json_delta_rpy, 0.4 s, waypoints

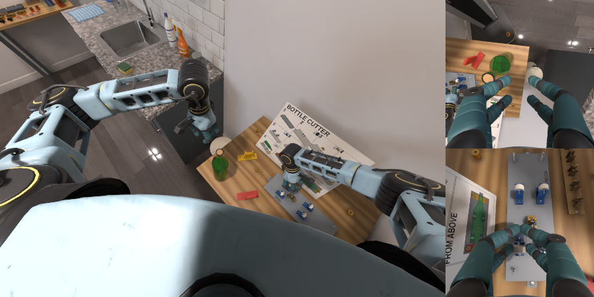R 341 -289 82, -31 -42 -85, -81 59 0, 0, tips 19 -6 130, 19 7 130, -19 17 131, -19 -18 131. L 377 138 353, 1 0 -100, 51 86 1, 26, tips 18 21 131, 19 -21 131, -19 -21 131, -19 20 131. Base. Camera 115 14 804, 43 10 -90, 22 -98 0

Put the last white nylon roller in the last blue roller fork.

{"right": {"position": {"x": -0.7, "y": 0.3, "z": -3.9}, "rotation": {"roll": 0.3, "pitch": -0.2, "yaw": 0.0}, "thumb": {"thumb_x": 0.0, "thumb_y": 1.2, "thumb_z": -0.3}, "index": {"index_x": 0.0, "index_y": -4.2, "index_z": -1.8}, "middle": {"middle_x": 0.0, "middle_y": -5.0, "middle_z": -1.7}, "ring": {"ring_x": 0.0, "ring_y": 4.2, "ring_z": -1.2}}, "left": {"position": {"x": -0.2, "y": 0.0, "z": 0.1}, "thumb": {"thumb_x": 0.0, "thumb_y": -0.1, "thumb_z": 0.3}, "index": {"index_x": 0.0, "index_y": -0.3, "index_z": 0.1}, "middle": {"middle_x": 0.0, "middle_y": -0.9, "middle_z": 0.3}, "ring": {"ring_x": 0.0, "ring_y": 0.3, "ring_z": 0.1}}, "base": {"forward": -0.1, "left": 0.1, "turn_left": 0.0}}
